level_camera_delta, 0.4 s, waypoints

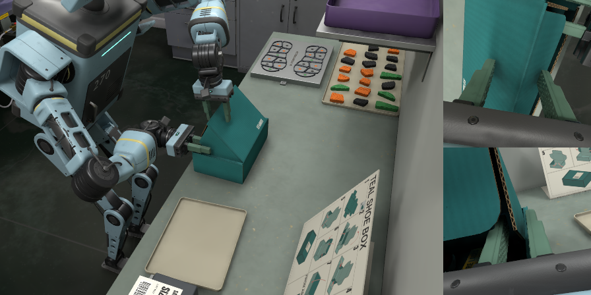R -64 837 979, 92 -3 -38, -38 1 -92, 22. L -32 773 1047, 14 99 -6, -92 15 37, 53. Base. Camera 1751, -2 65 76, 100 3 0

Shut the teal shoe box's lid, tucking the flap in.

R465501508500500500502 L501502500500500500499 B500500500
